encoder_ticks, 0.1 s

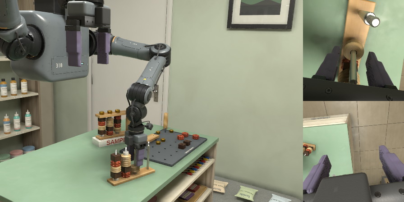R joints -30 147 25 79 -81 49 111, 511 -428 515, 0 0 -100, 0 -100 0, 94. L joints 85 11 -119 98 -61 -9 62, 389 36 70, 0 0 -100, 91 -41 0, 50. Torso joints 659. Base. Camera 926 -977 563, -41 89 -20, 90 43 4
1708,3717,2333,2942,1125,2611,3307,94,3017,2170,692,3164,1355,1949,2757,50,659,0,0,2048

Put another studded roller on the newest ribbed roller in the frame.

1708,3717,2334,2942,1125,2611,3308,94,3024,2173,698,3172,1348,1953,2762,50,659,0,0,2048
